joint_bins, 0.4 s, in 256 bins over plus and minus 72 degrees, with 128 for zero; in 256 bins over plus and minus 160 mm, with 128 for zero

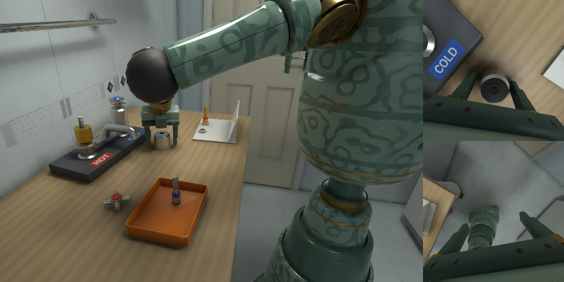R joints 92 54 -88 117 -127 111 -153, 414 -232 203, 0 0 -100, 0 -100 0, 110. L joints 42 66 -57 101 90 -82 31, 428 383 22, 12 -6 -99, -41 -91 0, 72. Torso joints 393. Base. Camera -266 698 409, 72 -53 -45, -58 -81 3

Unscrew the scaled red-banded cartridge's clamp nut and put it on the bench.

128 128 128 128 128 128 128 255 130 129 128 130 130 125 130 166 128 128 128 128
